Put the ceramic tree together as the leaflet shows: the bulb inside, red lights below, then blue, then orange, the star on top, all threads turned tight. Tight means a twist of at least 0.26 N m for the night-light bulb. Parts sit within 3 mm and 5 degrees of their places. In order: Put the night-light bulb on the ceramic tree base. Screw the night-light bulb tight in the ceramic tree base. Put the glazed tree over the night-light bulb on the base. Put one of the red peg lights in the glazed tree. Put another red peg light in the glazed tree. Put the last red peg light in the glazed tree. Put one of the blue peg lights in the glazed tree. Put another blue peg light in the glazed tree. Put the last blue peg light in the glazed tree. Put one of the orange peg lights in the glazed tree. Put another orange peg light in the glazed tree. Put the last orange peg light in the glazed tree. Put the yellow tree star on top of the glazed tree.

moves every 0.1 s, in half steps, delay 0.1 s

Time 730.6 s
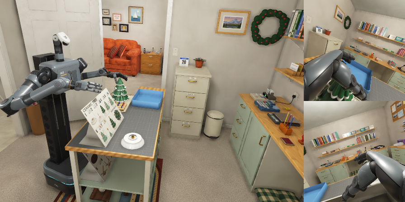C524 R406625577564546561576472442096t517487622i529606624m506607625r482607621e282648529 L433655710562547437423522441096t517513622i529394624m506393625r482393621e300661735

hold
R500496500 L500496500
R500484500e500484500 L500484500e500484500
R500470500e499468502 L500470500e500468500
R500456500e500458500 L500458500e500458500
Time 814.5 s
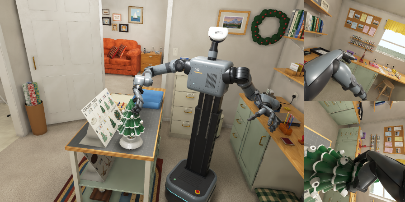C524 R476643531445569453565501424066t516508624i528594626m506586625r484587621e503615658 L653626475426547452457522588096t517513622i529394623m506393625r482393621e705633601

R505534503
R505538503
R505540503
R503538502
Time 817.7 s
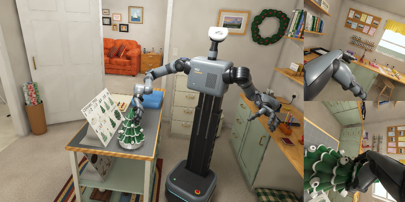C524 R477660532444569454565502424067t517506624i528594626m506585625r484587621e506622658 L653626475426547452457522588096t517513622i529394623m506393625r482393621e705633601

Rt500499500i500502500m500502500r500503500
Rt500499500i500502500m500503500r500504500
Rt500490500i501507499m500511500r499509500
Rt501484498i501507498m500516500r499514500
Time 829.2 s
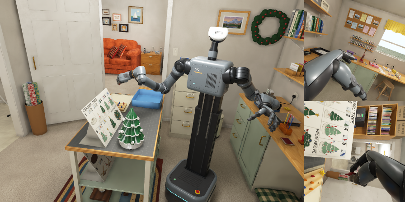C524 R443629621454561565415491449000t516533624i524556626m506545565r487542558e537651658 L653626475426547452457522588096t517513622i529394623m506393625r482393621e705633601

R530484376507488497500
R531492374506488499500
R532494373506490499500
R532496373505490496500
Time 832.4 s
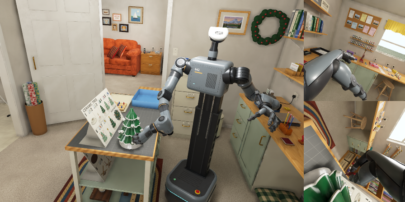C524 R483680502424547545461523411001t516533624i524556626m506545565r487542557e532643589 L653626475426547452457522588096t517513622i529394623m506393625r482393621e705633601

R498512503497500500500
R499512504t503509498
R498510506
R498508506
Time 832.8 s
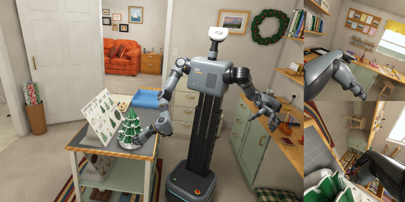C524 R482683502424547545461521411001t517533624i524556626m506545565r487542557e532643590 L653626475426547452457522588096t517513622i529394623m506393625r482393621e705633601

R498510506
R499510504
R499510504
R500510507
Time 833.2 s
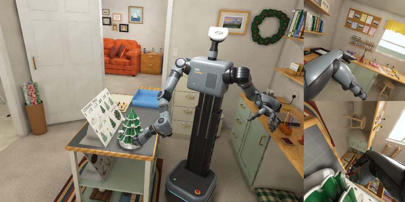C524 R482685503424547545461521411001t517533624i524556626m506545565r487542557e532644591 L653626475426547452457522588096t517513622i529394623m506393625r482393621e705633601

R500512507
R498510506
hold
hold
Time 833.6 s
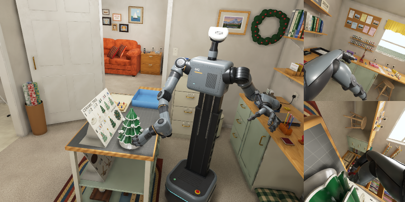C524 R482686505424547544461521410000t517533624i524556626m506545565r487542557e532645592 L653626475426547452457522588096t517513622i529394623m506393625r482393621e705633601

R500500500
hold
hold
hold
hold
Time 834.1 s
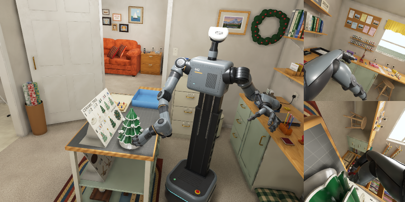C524 R482686504424547545461521411000t517533624i524556626m506545565r487542557e532645592 L653626475426547452457522588096t517513622i529394623m506393625r482393621e705633601

hold
R498500499t502504499i500495499
Rt501500500i500499500
R500498500t500499500i500501500
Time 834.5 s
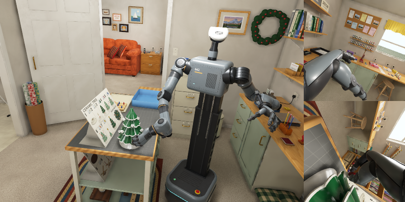C524 R482686504424547545461521411001t517533624i524556626m506545565r487542557e532645592 L653626475426547452457522588096t517513622i529394623m506393625r482393621e705633601

Rt500499500i500502500
Rt500498500i500502500
Rt500497500i500503500
Rt500493499i501509499m500499504r500499503
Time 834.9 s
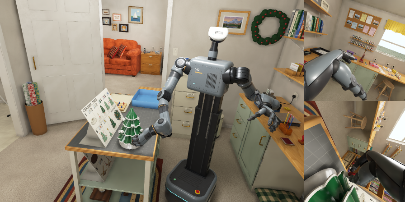C524 R482686504424547545461521411004t517531624i524558626m506545565r487542557e532645592 L653626475426547452457522588096t517513622i529394623m506393625r482393621e705633601

R501494496t500489499i501513499m500500505r500498506
R503472485t500492499m500500506r500498506
R506444475t500497500m500500505r500499505
R507412470i500501500m500499504r500500503
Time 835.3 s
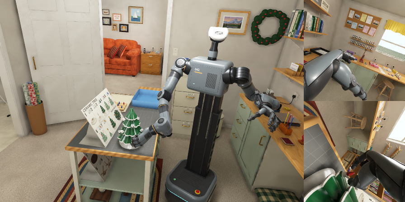C524 R482684503424547545461521411019t517521623i526570625m506544570r487540563e532644591 L653626475426547452457522588096t517513622i529394623m506393625r482393621e705633601

R502386477r500500502
R492372497497500498500
R481374523493500495500m500500501r500500501
R465384549489500492500
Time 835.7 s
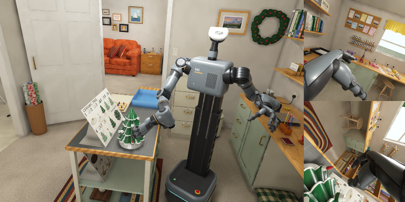C524 R482661499424549544461520410019t517522624i526571625m506543574r487540566e529640588 L653626475426547452457522588096t517513622i529394623m506393625r482393621e705633601

R450396573485502490500
R444412592485502487500e459506564
R444428602485500487500
R447448615487500491500
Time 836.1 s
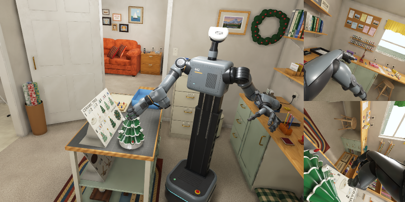C524 R474639513428558538463514408019t517522624i526571625m506544575r487540566e521641598 L653626475426547452457522588096t517513622i529394623m506393625r482393621e705633601

R453468624489502492500
R458484630490502493500
R464498632493502495500
R468508634496502495500
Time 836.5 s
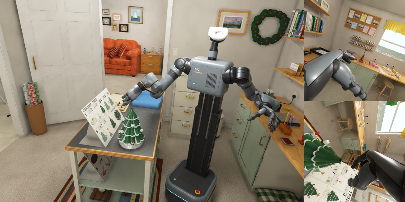C524 R464631538432566531464507407019t517522624i526571625m506544575r487540566e519645618 L653626475426547452457522588096t517513622i529394623m506393625r482393621e705633601

R469510633496502495500
R468510634496502495500
R467510632493500495500
R469510633493500495500
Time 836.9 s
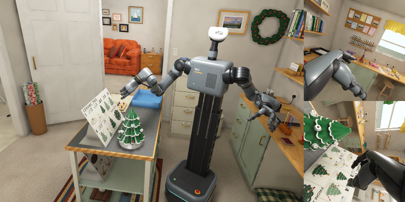C524 R457633567435570529464505407019t517522624i526571625m506544575r487540566e525649640 L653626475426547452457522588096t517513622i529394623m506393625r482393621e705633601

R469510633495502497500
R468510630495502497500
R468510630496500495500
R469510633496500495500e547496548
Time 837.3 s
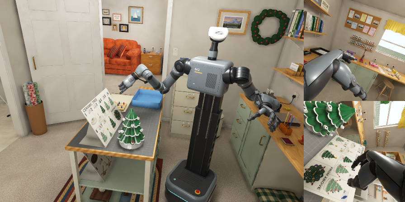C524 R450636595437573525464502407019t517522624i526571625m506544575r487540566e536650658 L653626475426547452457522588096t517513622i529394623m506393625r482393621e705633601

R469512633493500495500
R473518631493502495500
R476528630492502494500
R481548622490500493500
